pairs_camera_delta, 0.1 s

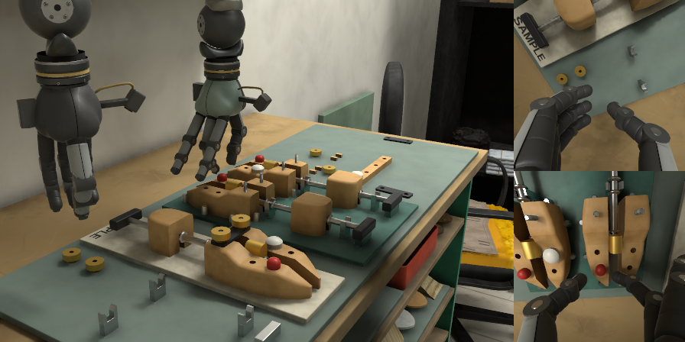R -59 -19 1016, -1 94 34, -52 29 -80, 32, tips 0 -26 145, 23 98 134, 0 24 147, -23 102 130. L -223 36 719, 0 94 34, 49 30 -82, 20, tips 0 19 145, 23 -18 147, 0 -18 147, -23 -18 147. Base. Camera 1320, 1 -94 -34

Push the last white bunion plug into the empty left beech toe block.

R: position x=+37 y=-22 z=+5 rotation rx=+0.1 ry=-9.4 rz=-3.5 grip=+1 thumb thumb_x=+0 thumb_y=-1 thumb_z=+0 index index_x=+0 index_y=+5 index_z=-5 middle middle_x=+0 middle_y=+0 middle_z=+0 ring ring_x=+0 ring_y=+0 ring_z=+0 | L: position x=+0 y=+0 z=+0 rotation rx=-0.1 ry=+0.0 rz=+0.1 grip=-1 thumb thumb_x=+0 thumb_y=+0 thumb_z=+0 index index_x=+0 index_y=+0 index_z=+0 middle middle_x=+0 middle_y=+0 middle_z=+0 ring ring_x=+0 ring_y=+0 ring_z=+0 | base forward=+0 left=+0 turn_left=+0.0
